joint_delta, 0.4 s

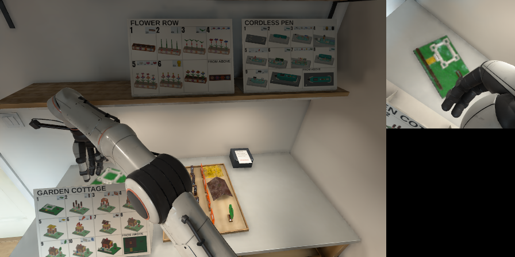R joints -44 44 45 -37 101 13, 549 502 301, -47 0 -88, 88 1 -47, 43, tips 22 35 176, 34 99 178, 9 99 178, -14 57 94, -31 56 85. Torso joints 536. Base. Camera 31 151 823, 84 -7 -54, -9 -100 0

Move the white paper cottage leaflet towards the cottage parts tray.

R499493515507487508499t500500500i500500500m500500500r500500500l500500500 B500500500
